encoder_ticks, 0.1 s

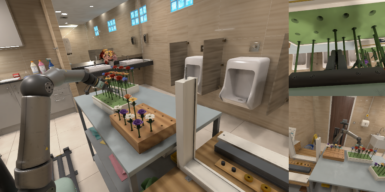R joints -48 20 4 81 -47 53 70, 533 422 267, 74 4 -67, -6 100 0, 5. Torso joints 255. Base. Camera 195 -524 566, 52 78 -35, 81 -58 -10
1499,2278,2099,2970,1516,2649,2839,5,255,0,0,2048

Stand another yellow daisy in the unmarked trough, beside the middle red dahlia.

1494,2282,2091,3003,1498,2621,2872,0,255,0,0,2048
